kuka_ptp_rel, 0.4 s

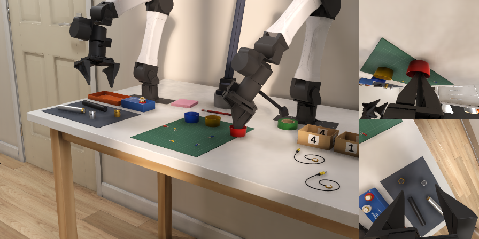R joints -19 -16 126 54 75 102, 344 -305 118, 34 16 -93, 84 -49 23, 75. L joints 24 -11 141 23 71 -34, 298 159 20, 26 -48 -84, 89 46 1, 3. Camera 1430 590 417, -84 -46 -29, -48 87 0

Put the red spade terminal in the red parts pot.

L: PTP_REL {A1 0.00, A2 -0.13, A3 -0.17, A4 0.55, A5 -0.01, A6 0.00}
L: GRIP(17.6)
